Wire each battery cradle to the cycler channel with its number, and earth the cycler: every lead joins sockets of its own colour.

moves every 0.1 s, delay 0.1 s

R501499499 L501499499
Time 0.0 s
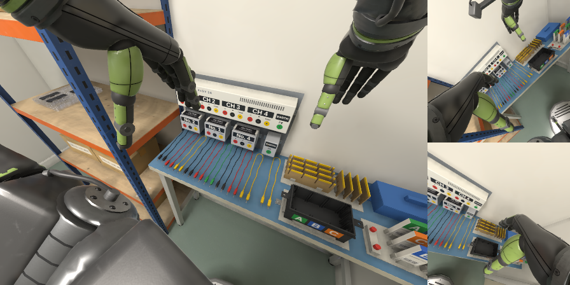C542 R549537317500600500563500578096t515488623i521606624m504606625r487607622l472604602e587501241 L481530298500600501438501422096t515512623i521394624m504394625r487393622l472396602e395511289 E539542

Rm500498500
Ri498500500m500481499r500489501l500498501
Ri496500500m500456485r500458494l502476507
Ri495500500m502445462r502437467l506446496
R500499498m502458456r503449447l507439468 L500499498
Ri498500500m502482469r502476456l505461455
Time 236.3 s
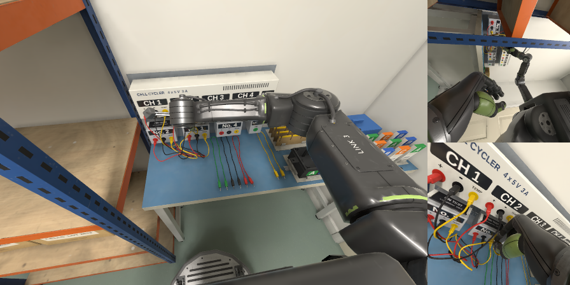C548 R478604365501599517507483598000t515540623i516554625m507541564r490540561l479540555e553556325 L444640236575434504492485401010t515466625i521441626m504441626r487440622l472438609e433609176 E491549

R501506515498500500500t502514495m499503502r500501497l500501498
R503504514i503485494l500501498e503497500
R505502514m499504505
R504499514t501513495i502486494m499504505r499501499l500501499
R502497513t500512496i501487495
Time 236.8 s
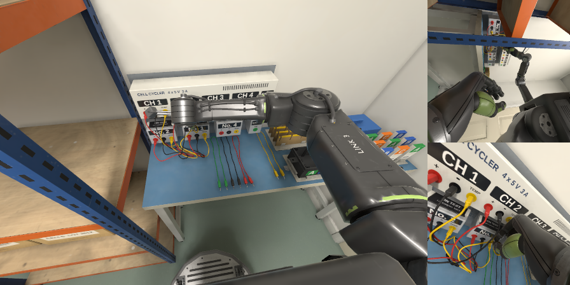C548 R478604367501598518507482598000t516539623i517554625m507540557r491541557l479541552e553555326 L444640237575434504492485401010t515466625i521441626m504441626r487440622l472438609e433609177 E491549

R499496512t500511497i501489496m499505506r499502499
R497497512t501509497i502490496
R496501512t501508498i502491497
R498504512t501506499i501493498
R500506512t500504499i500495498m499503508r500500501
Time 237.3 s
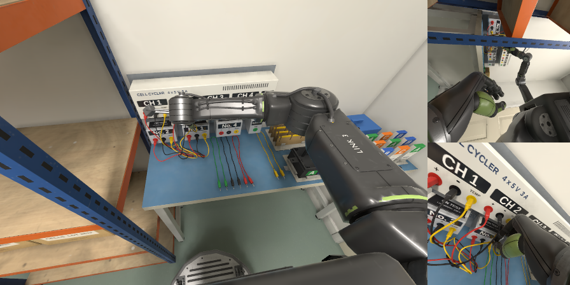C548 R477604368501598518507482598000t515539624i517554625m507542556r490543556l478542551e551555325 L444640237575434504492485401010t515466625i521441626m504441626r487440622l472438609e433609177 E491549

R505507511t500503499i500496499m499502509r500500502l500499501
R509506501m500502509r500499503l501499502
R511502490t500502499i500497499m500502509r500499503l501499503
R514497484t500502500i500498499m500502508r500499503l501499503
R517491480t500501500m500500505r500499503l500499503e514493500
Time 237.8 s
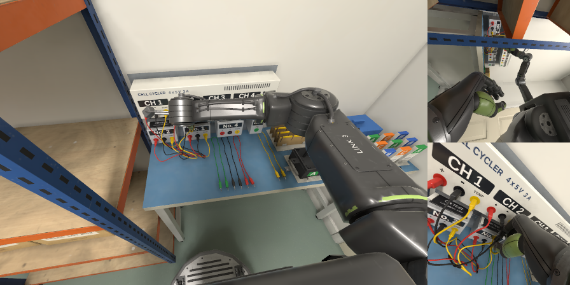C548 R478604365502598518506482598000t515539624i516554625m506543565r490542559l479541553e553555324 L445640236575434504492485401010t515466625i521441626m504441626r487440622l472438609e434609175 E491549

R522484481i500499500m500500504r500499503e518488500
R524481483m500500503l500499502
R521484487r500500502
R515487492l501500501
R508494497m500500501l501500501
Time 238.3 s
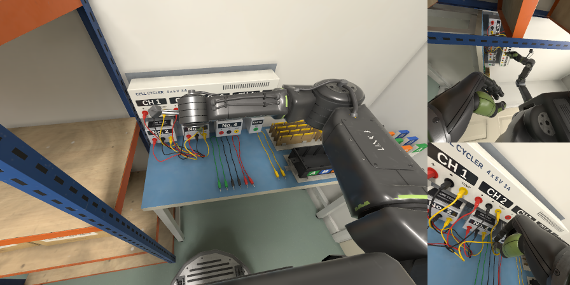C549 R486597356501599516507484598000t515539624i516555626m506543571r490540563l478539557e562550323 L444639235575434504492485401010t515466625i521441626m504441626r487440622l472438609e433608174 E491549

R503498500r500500501
hold
Rm500500501
R500499499
R493498496t500499500i500501500r500500501l500500501
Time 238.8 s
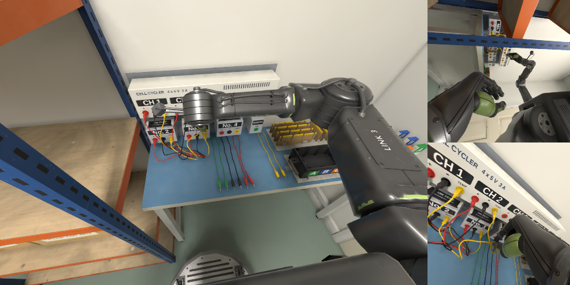C549 R489595355501599516507484599000t515538624i516554626m506543572r490541564l479539558e564549322 L444639235575434504492485401010t515466625i521441626m504441626r487440622l472438609e433608174 E491549

R484498495t500497500i499504500m500500501
R478505503t500495500i499505500m500500502r500500502l500500502
R477513513t501500500i500501500
R485518516t500501500i500499500
R495519513
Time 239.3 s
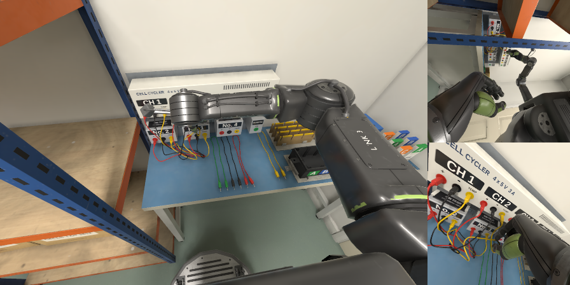C549 R480598356501599515507485599001t515535624i516558626m506543574r490541566l479539560e556551323 L444639235575434504492485401010t515466625i521441626m504441626r487440622l472438609e433608174 E491549

R500515511t500501500
R500510511e497502500
R500505511
R500503513m500501501
R499503515m500502501
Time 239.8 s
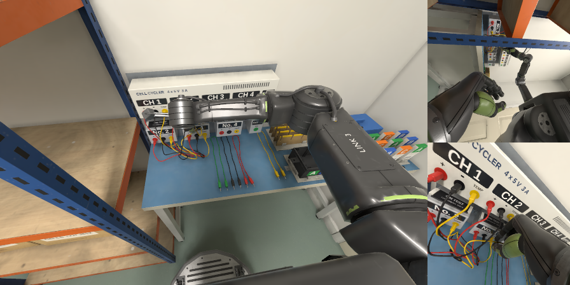C548 R478604362501599516507484598000t515537624i516556626m506542573r490541566l479539560e553554324 L444639236575434504492485401010t515466625i521441626m504441626r487440622l472438609e433608175 E491549

R499503517m499502502
R500504518m499504504
R500504518m498505507
R502503518m498507509
R505501518m498508511
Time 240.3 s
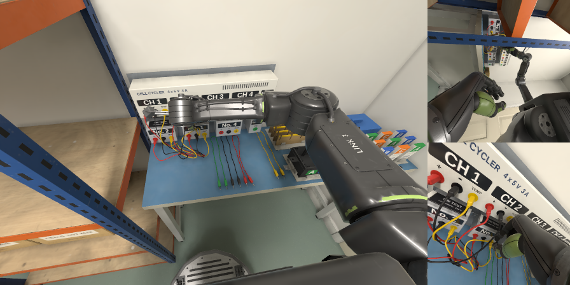C548 R477604367501598518508482598000t515537624i516556626m508538565r490541566l479539560e551555326 L444639237575434504492485401010t515466625i521441626m504441626r487440622l472438609e433609177 E491549

R505498518m498509512
R503496517m498510514
R500497515m498510513
R497498515m498511514
R497501516m498513514
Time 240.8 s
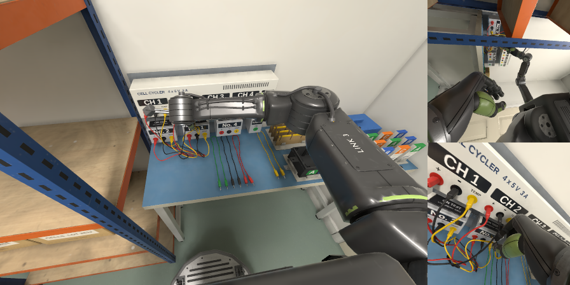C548 R477603367501598519508481598000t515537624i516556626m507538566r490541566l479539560e551554326 L444639238575434504492485401010t515466625i521441626m504441626r487440622l472438609e433609177 E491549

R497503516m498513515
R499505517m498514515
R502505517
R504504509
R507502500
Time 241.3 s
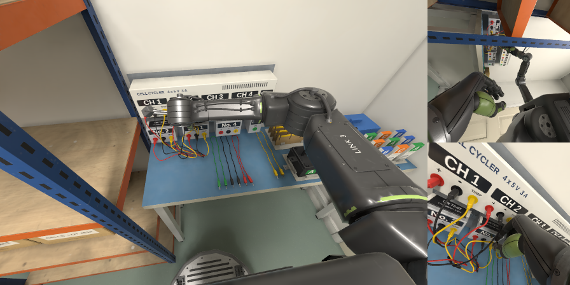C548 R476603368500598520509480598000t515537624i516556626m507539569r490541566l479539560e550555327 L444639238575434504492485401010t515466625i521441626m504441626r487440622l472438609e432609178 E491549

R510497494e514492500
R514490488m499511509e516489500
R520482485m499509507e520486500
R524479484m500505503
R522482486m500495496
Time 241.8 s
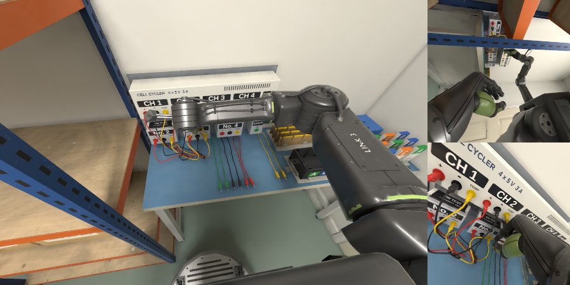C549 R482601358501598517508483598002t515537624i516556626m505552582r490541566l479539560e558552323 L444640235575434504492485402010t515466625i521441626m504441626r487440622l472438609e434609174 E491549

R517487491m501492494
R509493496
hold
hold
Rm500499499
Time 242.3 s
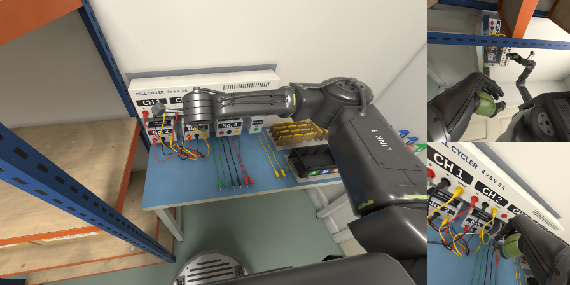C549 R489595355501599516507484598000t515537624i516556626m506546577r490541566l479539560e564549323 L444639235575434504492485401010t515466625i521441626m504441626r487440622l472438609e433608174 E491549

R501500499t500496500i500504500
R503499496500495502500m500499499
R506500492499489504500m500499499
R514504489496479508500m500499499
R521509486492470511500m500499499e567511478
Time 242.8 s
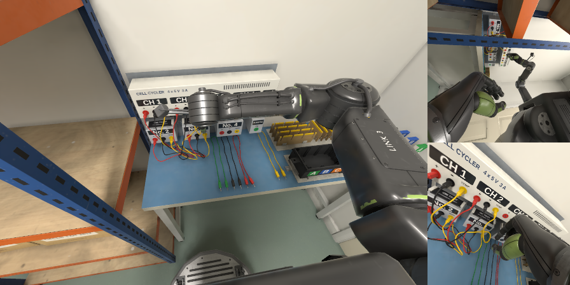C549 R490595353498599515500485599004t515534624i516560626m506545576r490541566l479539560e569550322 L444639235575434504492485401010t515466625i521441626m504441626r487440622l472438609e433608174 E491549

R531515485488465511500e574509468
R536520485485463510500e567507463
R536524487484467508500e550505467
R533522490486471506500e533502475
R531524492487473505500e520507483
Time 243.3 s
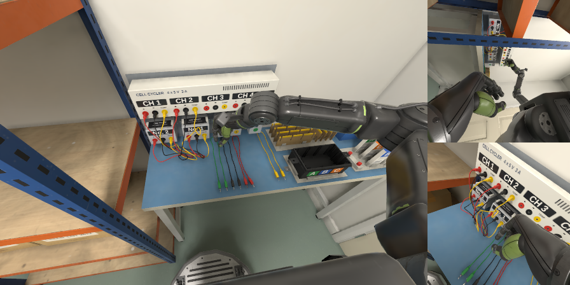C549 R502603345480597490450499586004t515533624i516560626m506544575r490541566l479539560e600555307 L444640235575434504492485401010t515466625i521441626m504441626r487440622l472438609e433609175 E491549

R532527493488474505500e513522486
R533529493489473506500e505534490
R535532493489470506500e496538495
R536539492487465507500e483538504
R533543493486463506500e469532515
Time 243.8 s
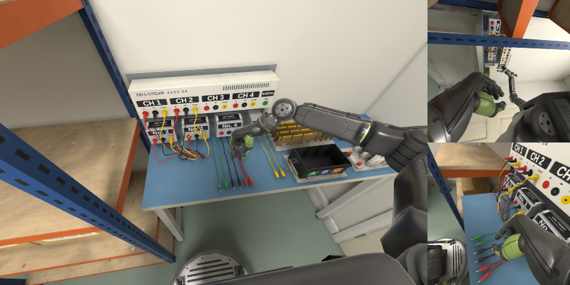C549 R522619340486589457412508546004t515533624i516560626m506544575r490541566l479539560e605567300 L444640235575434504492485401010t515466625i521441626m504441626r487440622l472438609e433609175 E491549

R526543495485463503500e454525525
R518537497488470500500
R509527498494483499500
R504518498
R502508499500499499500
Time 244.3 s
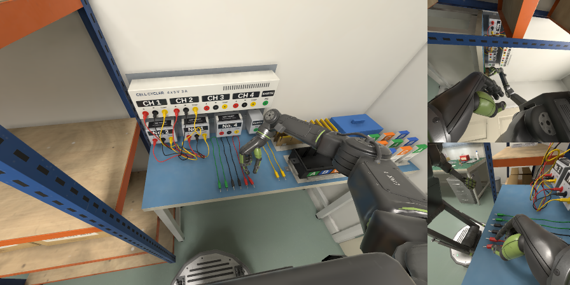C549 R535639336510577436400506492004t515533624i516560626m506544575r490541566l479539560e587580308 L444640235575434504492485401010t515466625i521441626m504441626r487440622l472438609e433609174 E491549

hold
R500499500
hold
R500500499500497500500
R499500498500492500500
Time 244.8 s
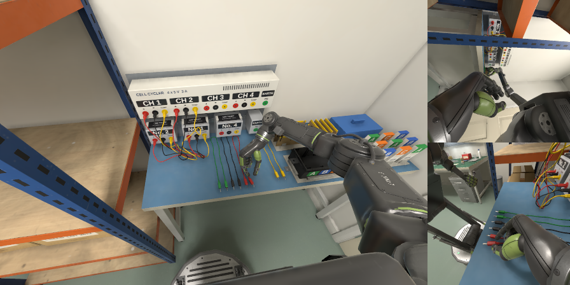C549 R536642336511576436401507492004t515533624i516560626m506544575r490541566l479539560e586581309 L444640235575434504492485401010t515466625i521441626m504441626r487440622l472438609e433609175 E491549

R498501496500489500500
R498501495500488500500
R499502495500487500500
R499501495500487500500
R499504496500489500500
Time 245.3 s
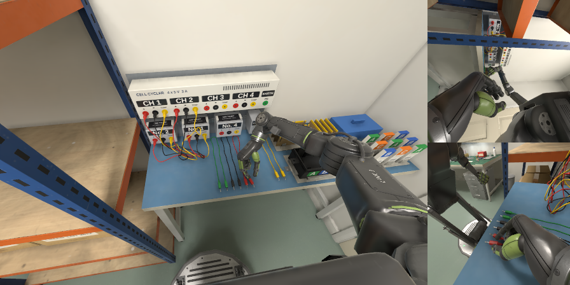C549 R536642334522576439404507473004t515533624i516560626m506544575r490541566l479539560e580581311 L444640235575434504492485401010t515466625i521441626m504441626r487440622l472438609e433609175 E491549

R500508498
R500510499
R501509499
R500507500i499501500
hold
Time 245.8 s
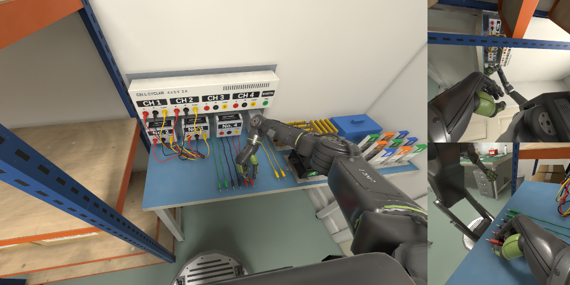C549 R536646333528576442407506464004t515533624i516560626m506544575r490541566l479539560e576583312 L444640235575434504492485401010t515466625i521441626m504441626r487440622l472438609e433609175 E491549

hold
Ri499503500
hold
Ri499504501
hold
R500499500t500505500i500499501
Ri500497501
